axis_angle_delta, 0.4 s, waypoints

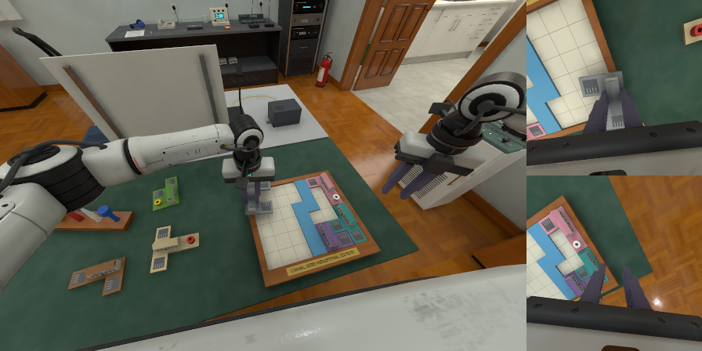R 349 -410 948, 0 0 -100, -54 -84 0, 34. L 448 -26 856, 0 0 -100, 10 99 0, 23. Base. Camera 145 -13 1342, 62 -11 -77, -17 -99 0

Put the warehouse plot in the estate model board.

right position: 0.1 0.0 0.0
left position: -2.0 -2.5 -1.6; rotation: -0.01 -0.01 1.00 11.2; gripper: 0.0
base: 0.0 0.0 0.0
